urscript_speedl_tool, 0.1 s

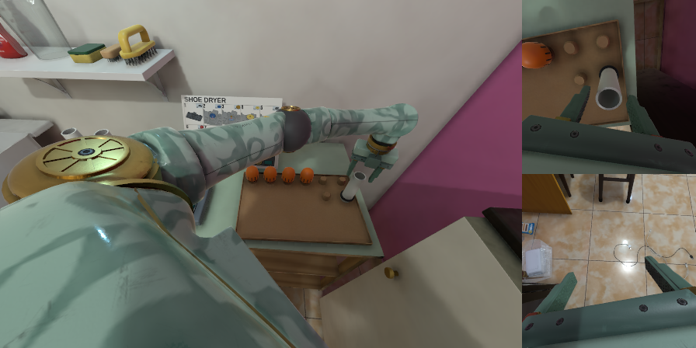R 95 876 -594, -4 81 -59, -97 -16 -16, 110. L 336 461 399, 0 100 0, 90 0 -43, 59. Base. Head 50 49. Camera 1392, 0 75 66, 100 0 0

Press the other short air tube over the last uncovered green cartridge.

speedl(in_tool([0.000, 0.000, 0.000, 0.00, 0.00, 0.00]), a=5) # right
rq_move(0) # right
speedl(in_tool([-0.003, 0.001, 0.100, 0.00, 0.00, 0.00]), a=5) # left
rq_move(118) # left
set_base([0.000, 0.000, 0.00])
set_head([0.00, 0.00])
